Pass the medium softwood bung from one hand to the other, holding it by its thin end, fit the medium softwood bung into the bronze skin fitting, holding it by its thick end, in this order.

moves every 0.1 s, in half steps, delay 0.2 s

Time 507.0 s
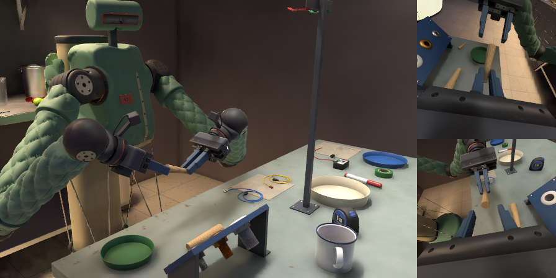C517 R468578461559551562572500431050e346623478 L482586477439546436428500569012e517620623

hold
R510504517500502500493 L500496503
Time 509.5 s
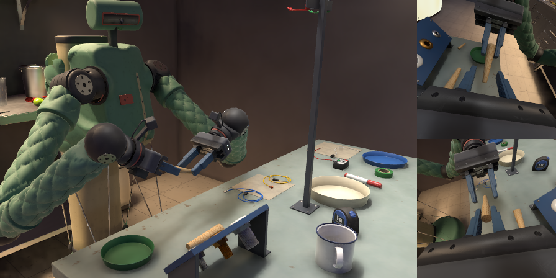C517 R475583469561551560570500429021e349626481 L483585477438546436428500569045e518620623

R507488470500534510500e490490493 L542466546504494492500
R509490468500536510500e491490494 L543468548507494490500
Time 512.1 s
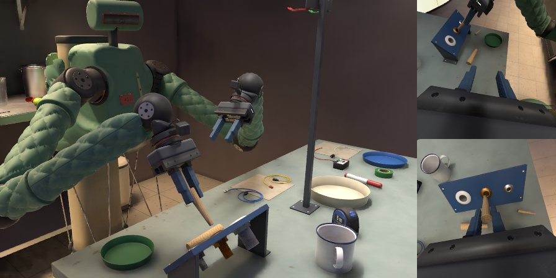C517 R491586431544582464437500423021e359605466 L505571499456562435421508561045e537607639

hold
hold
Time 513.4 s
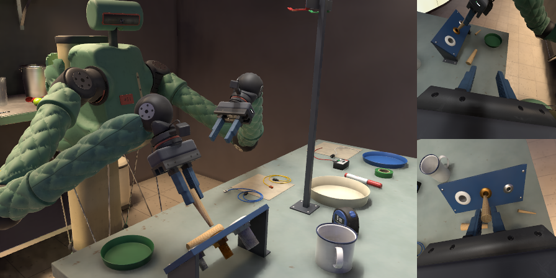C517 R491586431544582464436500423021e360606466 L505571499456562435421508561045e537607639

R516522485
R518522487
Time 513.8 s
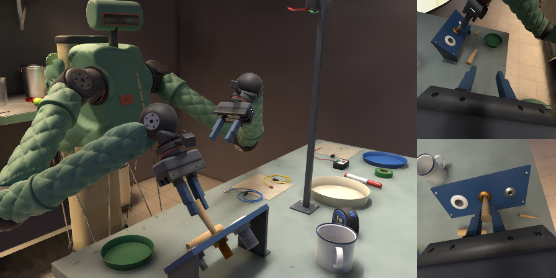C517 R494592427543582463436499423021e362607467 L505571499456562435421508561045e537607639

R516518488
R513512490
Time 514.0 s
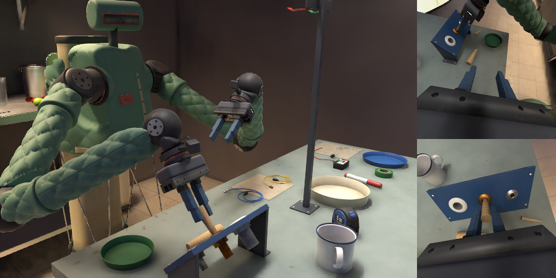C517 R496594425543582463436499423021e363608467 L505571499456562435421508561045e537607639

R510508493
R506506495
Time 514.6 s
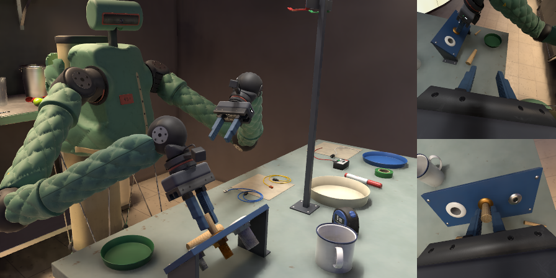C517 R499597423544582463436499423021e365609468 L505570500456562435421508561045e536607639

hold
R507512492
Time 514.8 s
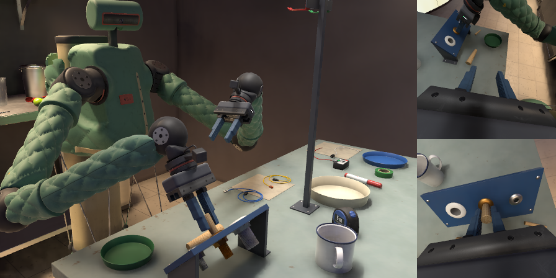C517 R499598423543582463436499423020e366609468 L505571500456562435421508561045e536607639

hold
R505510494
R500502500
R494494505
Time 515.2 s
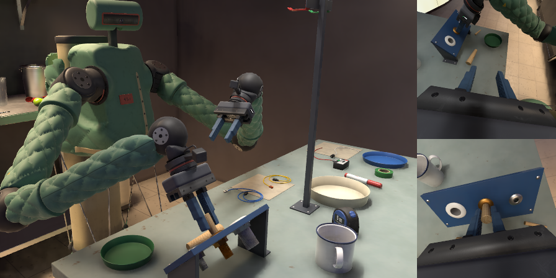C517 R499598423544582463436499423020e366609468 L505571499456562435421508561045e536607639

R494492505
R494490505 L496494505
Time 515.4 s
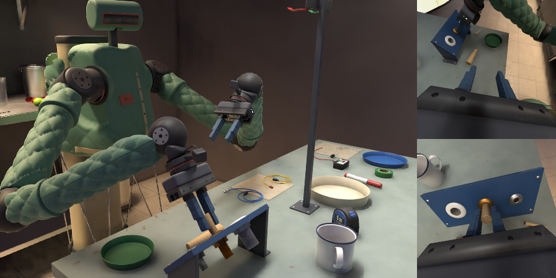C517 R499598423544582463436499423020e366609468 L505571499456562435421508561045e536607639

hold
hold
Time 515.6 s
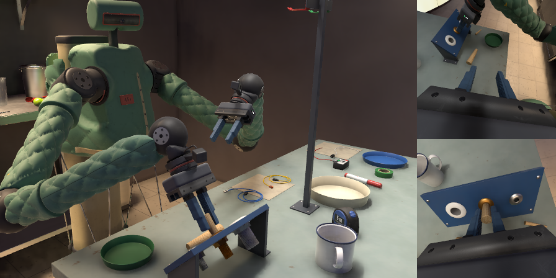C517 R499598423543582463436499423020e365609468 L505571499456562435421507561045e536607639

R497492502
R500494503500500500535
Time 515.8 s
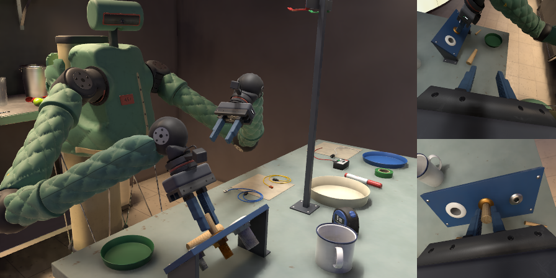C517 R499598423543582463436499423020e365609468 L505571499456562435421508561045e537607639

hold
hold
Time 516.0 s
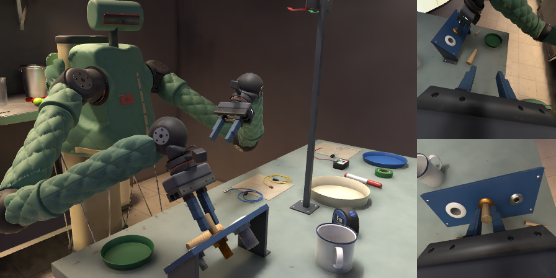C517 R499598423543582463436499423020e365609468 L505571499456562435421508561045e537607639

hold
R500496503
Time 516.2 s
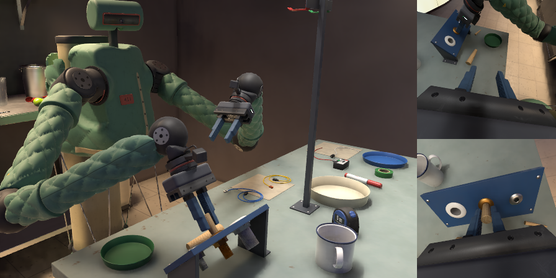C517 R499598423543582463436499423027e365609468 L505571499456562435421508561045e537607639

L500496503
R498494504
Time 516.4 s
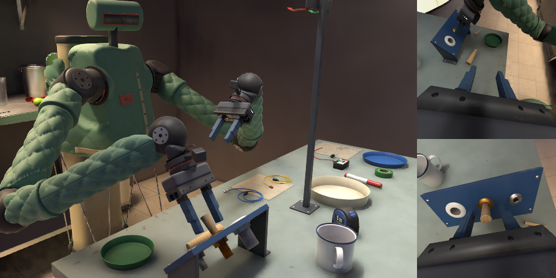C517 R499597423543582463436499423055e365609468 L505571499456562435421508561045e537607639

R484476515e500506503
R468456527498500497500
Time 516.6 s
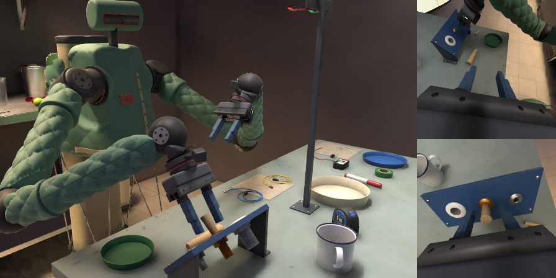C517 R499598423543582463436499423055e365609468 L505571499456562435421508561045e537607639

R453434537493500490500
R448422544488500484500
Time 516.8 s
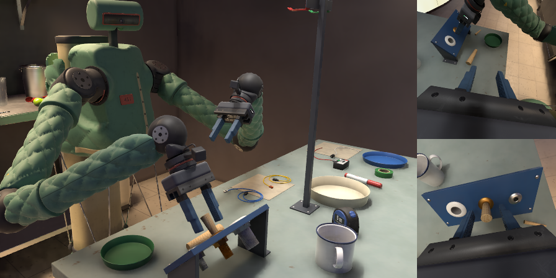C517 R498596424543582463436499423055e365609468 L505571499456562435421508561045e537607639

R450422543487500482500
R456432538488500484500
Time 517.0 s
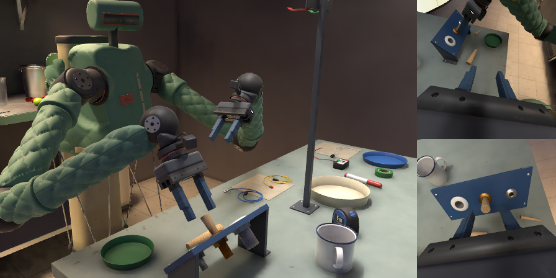C517 R493590428546580461436500423055e360608467 L505571499456562435421508561045e537607639

R469452528492500489500e475500504 L501498502
R480466520495498494500e488504504
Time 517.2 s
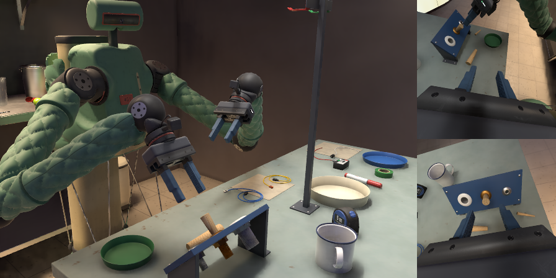C517 R488581433551575457436500423055e353606467 L505571499456562435421508561045e537607639

R490482510498498497500
L500498503
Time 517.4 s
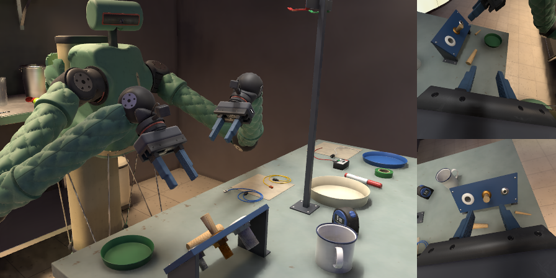C517 R484576436554571455436500423055e349605467 L505571499456562435421508561045e537607639

hold
hold
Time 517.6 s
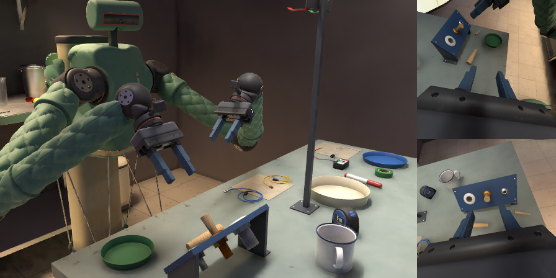C517 R483574437556569454437500423055e348605468 L505571499456562435421508561045e537607639

hold
hold
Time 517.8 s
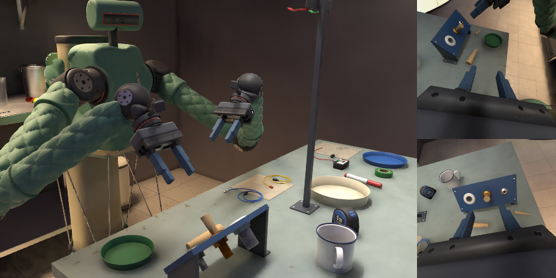C517 R483574437556569454437500423055e348605468 L505571499456562435421508561045e537607639

L500496503
R501496504
hold
R500496503
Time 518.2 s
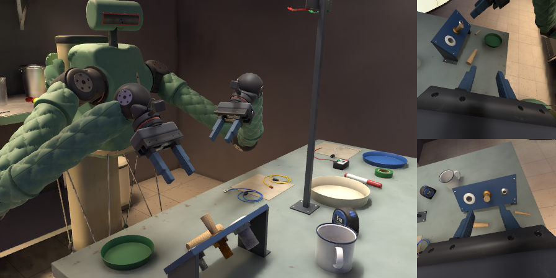C517 R483574437556569454437500423055e348605468 L505571499456562435421508561045e537607639

hold
hold
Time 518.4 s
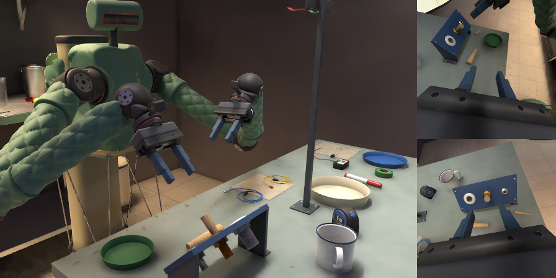C517 R483574437556569454437500423055e348605468 L505571499456562435421508561045e537607639

hold
hold
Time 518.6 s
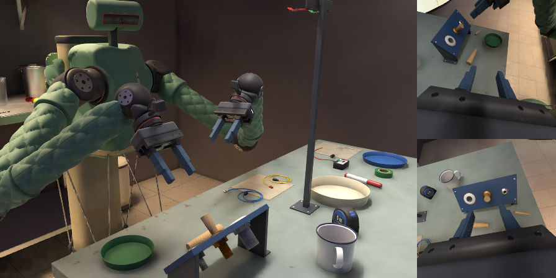C517 R483574437556569454437500423055e348605468 L505571499456562435421508561045e537607639

hold
hold
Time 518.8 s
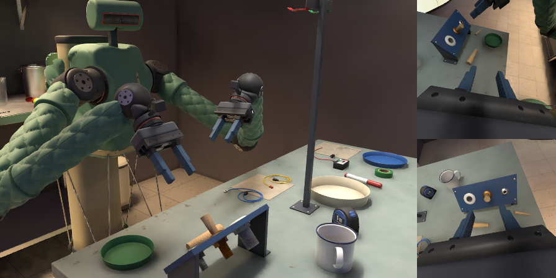C517 R483574437556569454437500423055e348605468 L505571499456562435421508561045e537607639

hold
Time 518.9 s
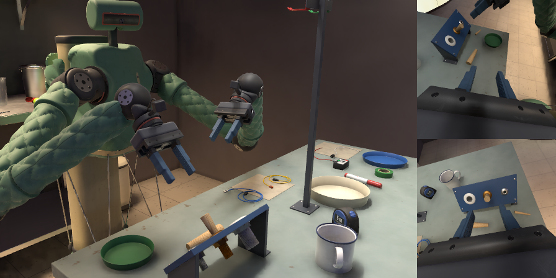C517 R483574437556569454437500423055e348605468 L505571499456562435421508561045e537607639

R500496503
done
